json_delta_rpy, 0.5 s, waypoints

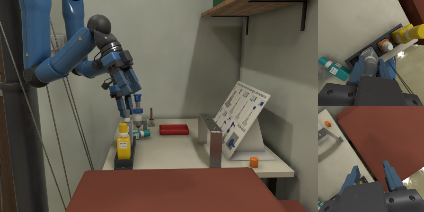R 389 -360 320, 45 -22 -87, -42 -91 1, 56. L 347 -79 174, 19 -18 -97, -69 -73 0, 31. Base. Camera 449 -1266 466, 3 98 -22, 100 -3 -1

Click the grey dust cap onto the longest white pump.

{"right": {"position": {"x": 0.2, "y": 0.3, "z": -0.8}}, "left": {"position": {"x": -0.6, "y": -0.3, "z": -4.0}, "rotation": {"roll": 0.0, "pitch": 0.1, "yaw": 0.5}, "grip": 0.49}, "base": {"forward": 0.1, "left": -0.2, "turn_left": 0.0}}
